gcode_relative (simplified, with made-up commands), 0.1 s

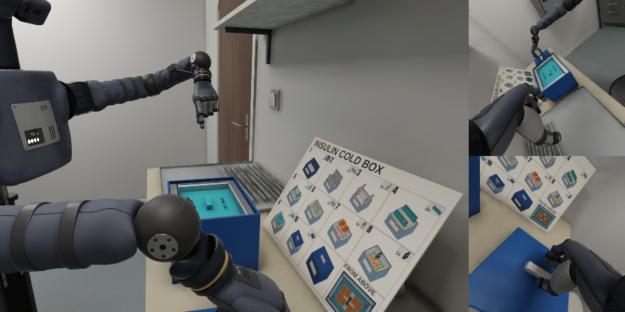R 709 -349 75, 0 0 -100, 95 31 0, 32, tips 15 24 125, 21 70 125, 4 70 125, -12 71 121, -28 73 109. L 488 261 279, 0 0 -100, -35 94 0, 48, tips 15 -3 124, 15 -90 126, 6 -43 74, -10 -40 66, -21 -39 59. Base. Camera 723 -671 435, -12 95 -27, 99 13 2

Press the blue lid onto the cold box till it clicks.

T1 G91 G1 X0.0 Y0.0 Z0.0 A0.0 B0.0 C0.0 S32.1
T2 G91 G1 X-0.4 Y0.2 Z-0.1 A0.0 B0.0 C0.0 S48.5
